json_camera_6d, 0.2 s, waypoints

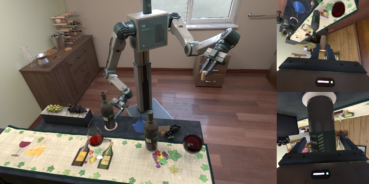R -206 159 1179, -59 71 -38, 76 34 -55, 110. L 337 -98 837, -55 82 13, 54 47 -70, 21. Camera 923, -7 -81 -59
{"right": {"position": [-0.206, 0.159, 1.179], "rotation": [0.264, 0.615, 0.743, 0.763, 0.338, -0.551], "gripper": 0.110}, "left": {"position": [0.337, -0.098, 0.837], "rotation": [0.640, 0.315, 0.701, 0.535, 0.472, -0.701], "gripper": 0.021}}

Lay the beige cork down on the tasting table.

{"right": {"position": [-0.176, 0.121, 1.197], "rotation": [0.263, 0.615, 0.743, 0.762, 0.340, -0.551], "gripper": 0.110}, "left": {"position": [0.346, -0.055, 0.882], "rotation": [0.626, 0.307, 0.717, 0.548, 0.481, -0.684], "gripper": 0.000}}
